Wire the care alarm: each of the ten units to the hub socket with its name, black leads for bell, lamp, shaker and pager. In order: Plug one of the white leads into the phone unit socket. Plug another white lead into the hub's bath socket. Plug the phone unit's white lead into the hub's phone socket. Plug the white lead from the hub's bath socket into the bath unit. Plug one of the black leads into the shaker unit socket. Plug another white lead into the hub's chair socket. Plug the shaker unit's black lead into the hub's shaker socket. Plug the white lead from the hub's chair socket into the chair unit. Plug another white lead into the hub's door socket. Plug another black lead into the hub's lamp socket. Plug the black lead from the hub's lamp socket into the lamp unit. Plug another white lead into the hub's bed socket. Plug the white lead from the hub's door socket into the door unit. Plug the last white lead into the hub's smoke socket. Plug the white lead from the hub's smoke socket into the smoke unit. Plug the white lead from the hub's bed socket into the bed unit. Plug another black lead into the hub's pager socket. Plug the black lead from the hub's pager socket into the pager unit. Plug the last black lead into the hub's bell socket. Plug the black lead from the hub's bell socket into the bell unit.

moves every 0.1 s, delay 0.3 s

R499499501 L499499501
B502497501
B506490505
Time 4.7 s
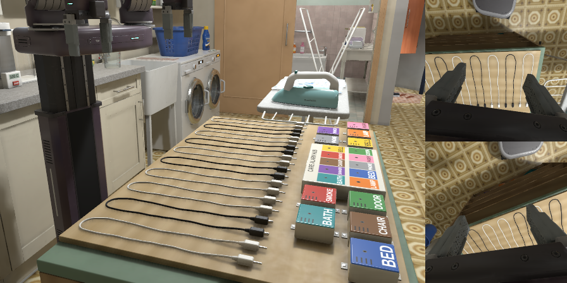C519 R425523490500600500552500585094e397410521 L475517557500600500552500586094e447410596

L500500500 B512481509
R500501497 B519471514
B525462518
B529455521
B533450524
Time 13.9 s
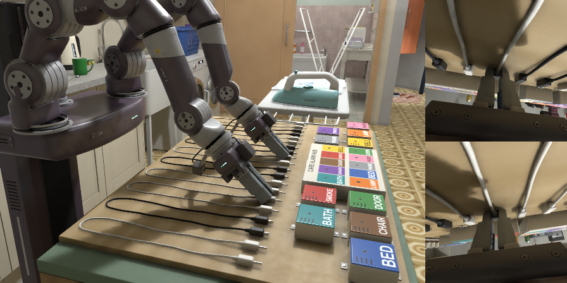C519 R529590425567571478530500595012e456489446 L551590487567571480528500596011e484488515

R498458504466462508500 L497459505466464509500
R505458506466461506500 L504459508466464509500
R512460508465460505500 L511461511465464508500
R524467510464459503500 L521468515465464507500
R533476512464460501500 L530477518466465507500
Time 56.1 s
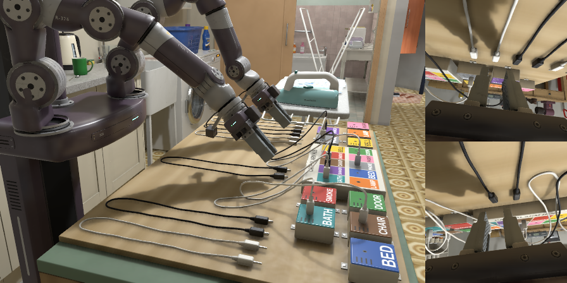C519 R537580457566571474535502594026e440502464 L561580530567571480530499595025e486480544

hold
R499500499 L499498499
R499500498 L499498499
hold
hold
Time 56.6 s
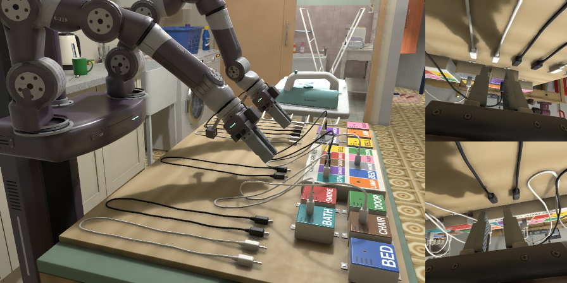C519 R537580457566570474535501594026e440503464 L561580530568571480529500596025e486480544

hold
R505508496501493500500e509500495 L508509496500501500500
R511517493501486500500e514505490 L515518492
R510522494501489500500e513511491 L513521493500501500500
R505519497 L505518497
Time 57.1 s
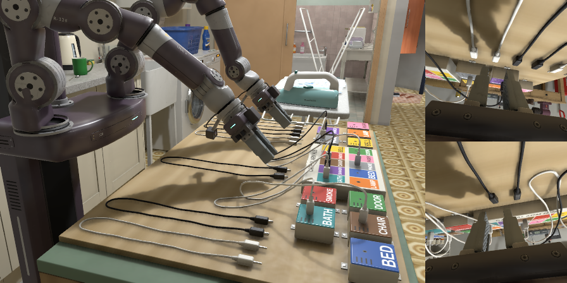C519 R537580457567570475534501594026e440503464 L561580530568571480529500596025e486480544

R500512499500499499500 L499512500
R498508501 L497509500
R498505500
hold
R499501499
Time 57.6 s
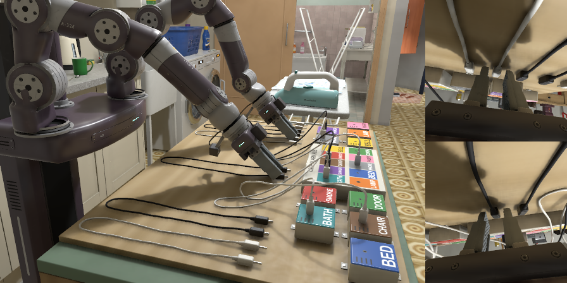C519 R541590455569570484522500597026e444508461 L566590528567571479530500595025e493489542

hold
R499501500500500500474 L500501500500500501475
hold
L500501499500500500500
hold
hold
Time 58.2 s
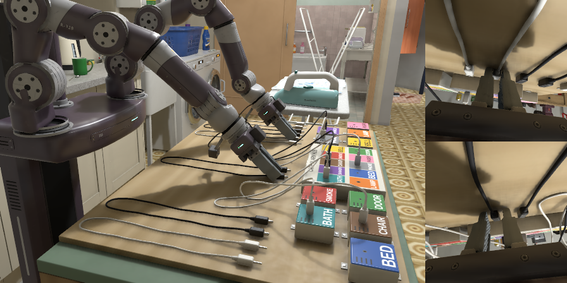C519 R541590455570570484522500598012e444509461 L566590528567571479530500595012e493489542

hold
R489492502 L489492503
R480483503498499502500e488475502 L480482505502502500500e492491502
R480470503487492506500e494480501 L480466505514514497500e476471503
R486463500476484510500e493488503 L487455503527526494500e470468501
R490459499471479514500e491495502 L495450496534532493500e467469497
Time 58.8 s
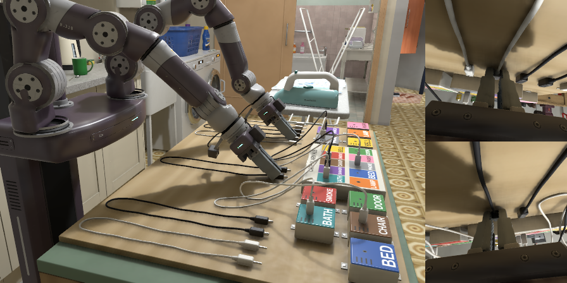C519 R538589455569570484522500598012e441505462 L563589528567571479530500595011e490485543

R497454496469477515500 L503447487536534492500
R508457492470475516500 L515456475536535491500
R521462486471473516500 L527468464535536491500
R532473482471471515500e541463499 L534480457535536491500
R538483480471469514500 L537488455535536490500
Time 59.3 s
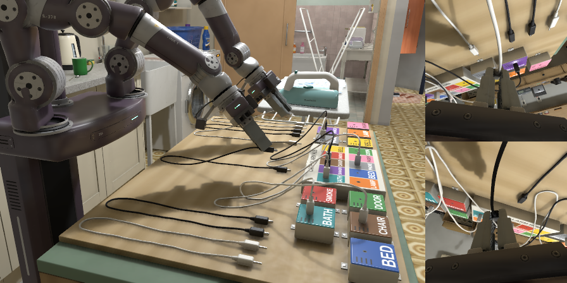C519 R533569455561574473486544589012e437495463 L560565526566573483567453558011e476472541

R542489479470467514500 L537493455535536489500
R543492479470466513500 L537496454535537489500
R543495479471465513500 L538499454537538489500
R543499479471464513500 L537505456538538490500
R543504479470464513500 L534516460538538491500
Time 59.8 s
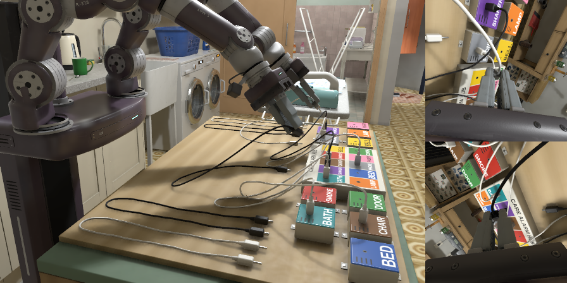C519 R550559446556575466438566543012e454487462 L576558506568572486569431479012e482478531

R541509481470464513500 L528526466538538492500
R534519484470464513500 L517529480538539492500
R525528489471464513500 L506526492536537493500
R513528494471465513500 L499515499522523496500
R504521498472468513500e509512498 L498505501508508498500e502507499
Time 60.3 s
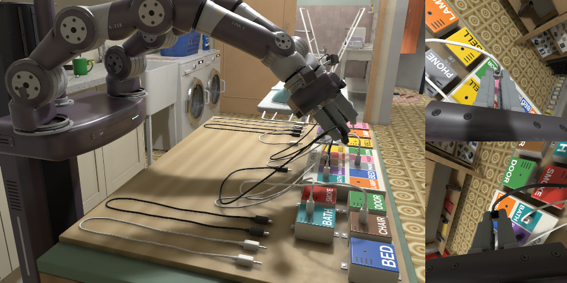C519 R572561435559573464420547463012e471500458 L594565484569571488518467408012e495497518

R500511500482479508500
L498499501500500500500
hold
R498499501500500500500
hold
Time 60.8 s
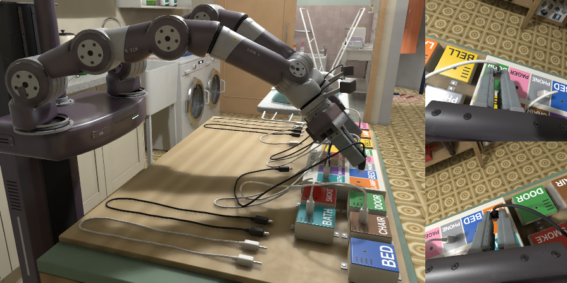C519 R580573432562570465451500413012e477510455 L596572482570571488483500401012e498504516

hold
R498498501
R497498501 L498499501
hold
hold
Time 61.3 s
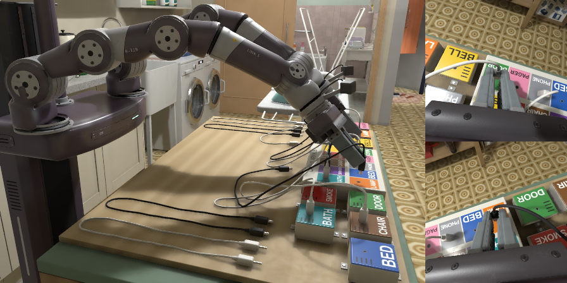C519 R580573432562570465452499412012e477510456 L596572482569571488483500401012e498504516

L498499500
hold
R498503500 L498503500
R498510501 L499510499
R498515501 L499514499
R498516500500499500500 L499515499
R498511500 L498510500
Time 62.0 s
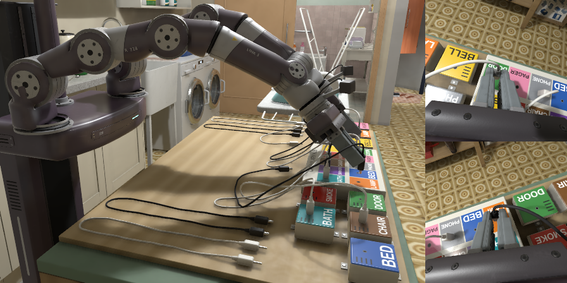C519 R579574432562570465452500413012e477511456 L596573482569571488483500401012e498505516

R498505500 L498505500
hold
hold
hold
R499507500501500502500 L499508500
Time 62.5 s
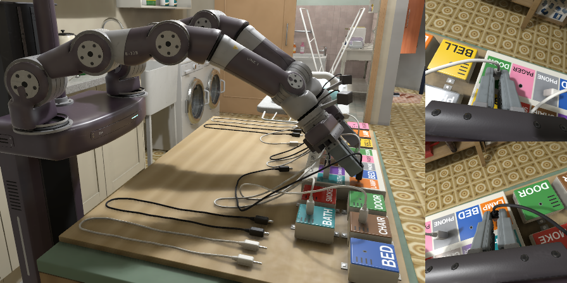C519 R579579432563570465452500412012e478513455 L596578482570570488483500401012e499507515

R500510500502500503500 L499514500500500502500
R500515499 L500516500
R500519499501500502500 L500519500501500503500
R500518499 L500519500
R500515499501500503500
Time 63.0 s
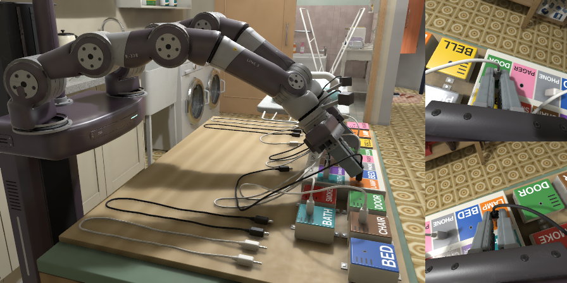C519 R579579432562571466452500412012e479515455 L596579482570570488483500401012e500510515

hold
hold
hold
R499507500501500502500 L499508500500501502500
R498501500500500501500 L498501500500501501500
R498498500 L498498500500500501500
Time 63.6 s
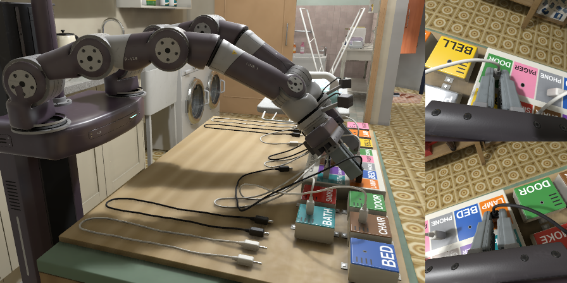C519 R579580432562570466452500412012e479517455 L596580482570570488483500401012e500511515

R498496500 L498496500
hold
hold
R498496500500500499510 L498496500500500499510
R498496500500500499506 L498496500500500499506
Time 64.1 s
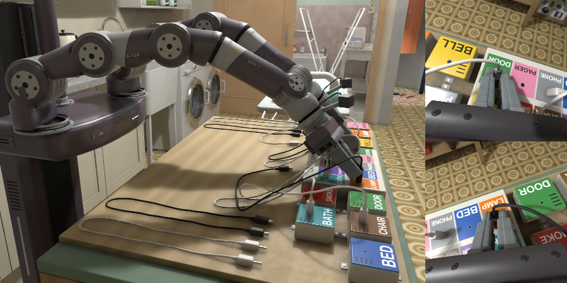C519 R579580432562571466452500412012e478514455 L596580482570571488483500401012e499508515

hold
hold
hold
hold
R497499501 L497499501
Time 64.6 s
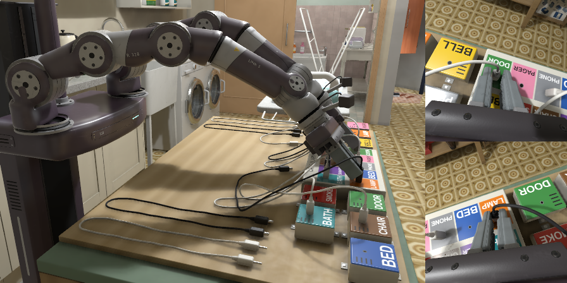C519 R579580432562571466452500412016e478513455 L596579482570571488483500401018e499508515

R489492506 L488492502
R479484511502502500500 L477484504497497501500
R470474514513513497500 L470475505485482503500
R464469514526525494508 L467472505472465506508
R457467507533532493500 L464470504464456507500
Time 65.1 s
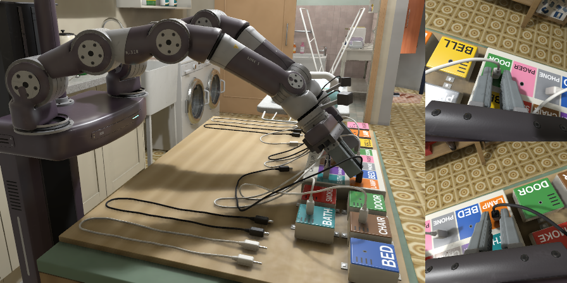C519 R578578433562571466452500412018e477510456 L595578482570571488483500401018e498505515

R451469496533534492500e483472497 L461471503463454506500e473467501
R448475481531535491500e463457487 L456473498463454505500e469470500
R447483469530536489500e465459483 L453479494463455505500e467477499
R449489461529537487500e482476489 L452485488463457504500e469482498
R453495457528537486500e467481481 L451493485464458503500e484491498
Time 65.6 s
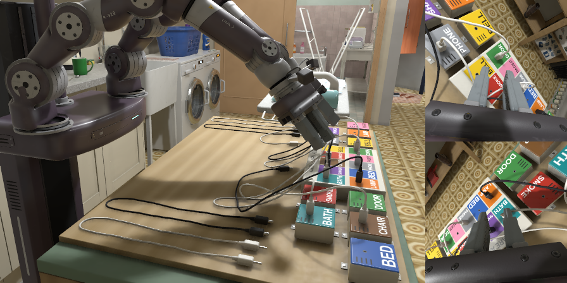C519 R557562437557577473422542454026e459484455 L576563485569572495545451426026e482485517

R455497455528536484500 L452498483463460503500
R456499454528536482500 L452504481463461502500
R457501453528535482500 L456514480463463502500
R458505453528534483500 L464525481463465503500
R462511453529533484500 L481537485462467503500
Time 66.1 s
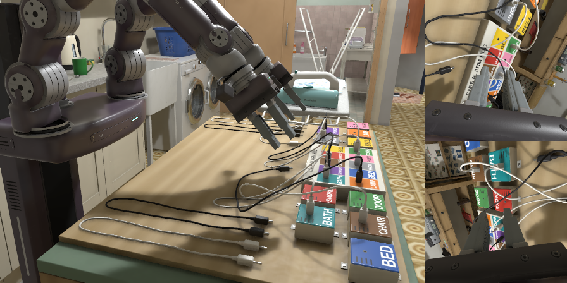C519 R534558418561575474429566526026e444473448 L554558479568573498573432507026e469479517

R467518454529531486500 L496544490462468503500
R477532462530530488500 L503539495462470504500
R489544473531529489500 L503527497464473505500
R498542486531529490500 L501513499477483503500
R502530495529527492500 L500503501491494501500e497510504
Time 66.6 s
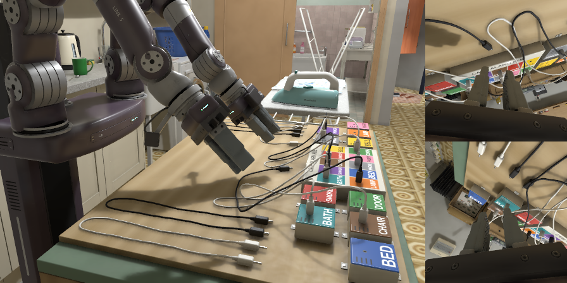C519 R512564391568568473490545589026e436474433 L541575469569572491540473588026e463492514

R502515500518517496500
R500505501
R500500501501501500500
R500499501
hold
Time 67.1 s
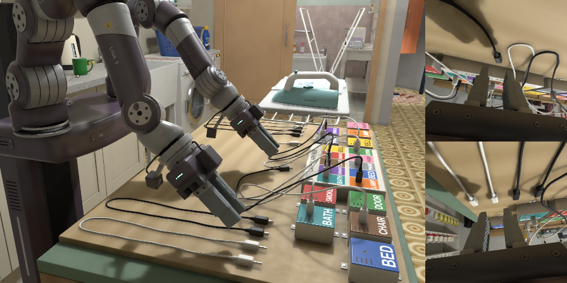C519 R512580386567570476532501595026e443481424 L542579469569571485522500598026e462497517

hold
hold
hold
R500499502 L500500501
hold
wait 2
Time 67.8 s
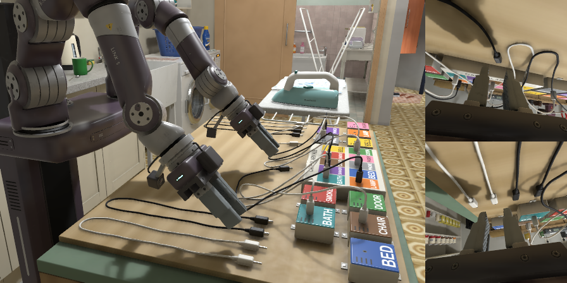C519 R512580386567571477533500594026e443482424 L542580469569571485522500598026e462497517

R508508497499502500500 L501499501500494500481
R515517494499503500500 L502500500500489500500
R513521496500502500500 L504502498500487500500
R507517499 L503502498500486499500
R501513500 L502501499500486499500
